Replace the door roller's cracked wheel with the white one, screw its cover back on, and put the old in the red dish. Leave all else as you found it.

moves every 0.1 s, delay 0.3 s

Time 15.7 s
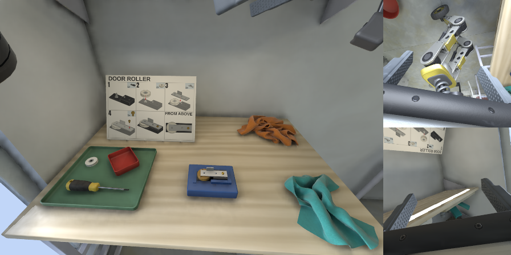C534 R516496326426535557439500421110e603532297 L400546242532594488545496589110e442503289 E491534

L492492474489488503500e473518503
L493489470486486504500e470521502
L495486467484485504500e468524501
L498482465482484505500e465527498
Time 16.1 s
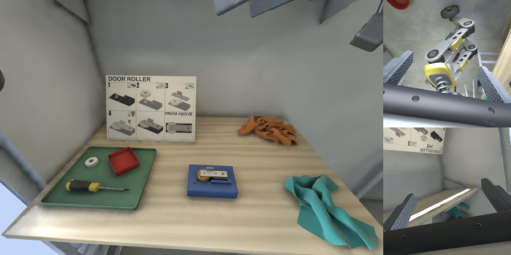C534 R516497326426535557439500421110e603533297 L398544234531593482533507594110e435507290 E491534

L501477466480482506500e463531495
L505471467477481507500e462532491
L509466470475480507500e459536486
L514461475473479508500e459536481
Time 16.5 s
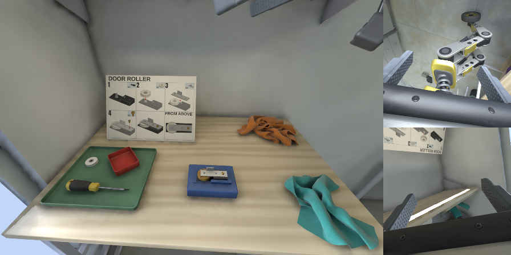C534 R516496326426535557439500421110e603532297 L396535218531588464505536593110e417520290 E491534

L518457482471479509500e461536477
L522455491469478509500e462533471
L525456501467477509500e463533465
L527460509466475510500e465530460
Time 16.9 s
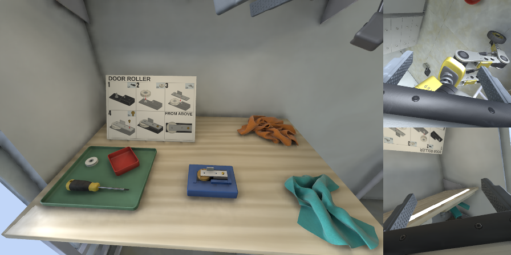C534 R516496326426535557439500421110e603532297 L402518207536573441473568568110e400535281 E491534

L528466516465474511500e467526454
L528472522465472513500e469521449
L527478528465472514500e473514447
L525483533465473515500e477507447
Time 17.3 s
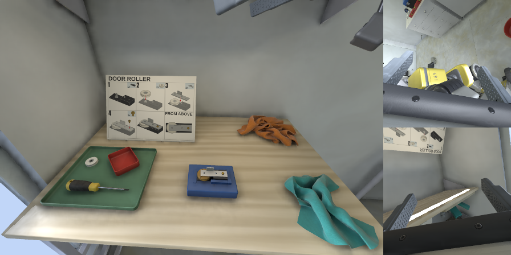C534 R516496326426535557439500421110e603532297 L412503210549549428448583520110e388545269 E491534

L523489537465474516500e481500448
L521496541465476517500e485493451
L518502542465477517500e488487453
L515508542466479517500e491482456
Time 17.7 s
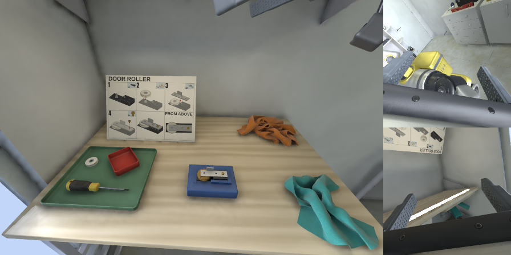C534 R516497326426535557439500421110e603532297 L423494223571523433437563455110e376551247 E491534

L513513540468481517500e494478462
L510518538469483517500e497474469
L507521534471484517500e499472473
L504523530473486516500e501471478
